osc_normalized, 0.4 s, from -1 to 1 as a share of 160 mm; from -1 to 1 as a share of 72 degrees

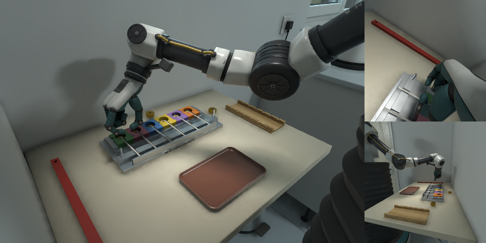R 539 -321 72, -11 12 -99, 68 73 1, 7, tips 17 31 106, 18 63 108, 6 44 74, -10 40 66, -21 39 59. Base. Camera 353 166 425, 8 -85 -53, -99 -10 2

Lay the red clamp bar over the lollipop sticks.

[0.000, 0.000, 0.000, 0.000, 0.000, 0.000, 0.26, 0.008, -0.127, 0.103, -0.002, 0.152, 0.105, -0.012, 0.102, 0.212, 0.000, 0.000, 0.000, 0.000, 0.000, 0.000, 0.000, 0.000, 0.000]
